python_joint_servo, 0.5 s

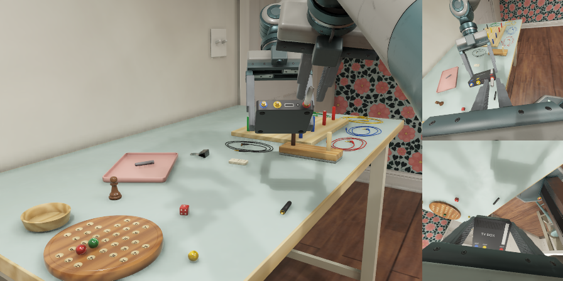R joints 25 114 -51 116 151 -50 88, 385 -474 155, 23 63 -74, -94 35 0, 99. L joints 68 -13 -62 96 -102 75 160, 385 -364 232, -26 -71 -66, -89 44 -12, 20. Torso joints 704. Camera 708 190 317, -26 -93 -26, -96 27 -2
right.servo_j([0.445, 1.984, -0.894, 2.026, 2.632, -0.867, 1.537])
right.gripper.move(0.099)
left.servo_j([1.187, -0.233, -1.083, 1.676, -1.776, 1.307, 2.791])
left.gripper.move(0.020)
torso.move(0.704)

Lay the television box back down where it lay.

right.servo_j([0.447, 1.984, -0.896, 2.026, 2.635, -0.869, 1.534])
right.gripper.move(0.080)
left.servo_j([1.250, -0.201, -1.144, 1.682, -1.724, 1.230, 1.721])
